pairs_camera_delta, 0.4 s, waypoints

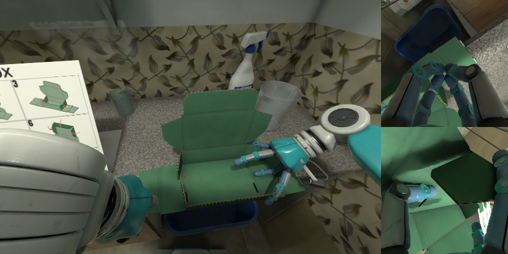R 168 119 386, -70 57 43, -70 -47 -53, 82, tips 0 -23 120, 78 0 120, 0 73 123, -88 0 115. L -99 151 271, -1 50 87, -97 20 -12, 5, tips 0 9 123, 9 0 124, 0 -9 124, -9 0 123. Base. Head 0 45. Camera 383, 0 -71 -71

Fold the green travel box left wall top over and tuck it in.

R: position x=+0 y=+6 z=+4 rotation rx=-0.7 ry=+0.5 rz=+0.1 grip=+32 thumb thumb_x=+0 thumb_y=-33 thumb_z=+5 index index_x=-10 index_y=+0 index_z=+4 middle middle_x=+0 middle_y=+0 middle_z=+0 ring ring_x=+1 ring_y=+0 ring_z=+1 | L: position x=+0 y=+0 z=+1 thumb thumb_x=+0 thumb_y=+0 thumb_z=+0 index index_x=+0 index_y=+0 index_z=+0 middle middle_x=+0 middle_y=+0 middle_z=+0 ring ring_x=+0 ring_y=+0 ring_z=+0 | base forward=+0 left=+0 turn_left=+0.0
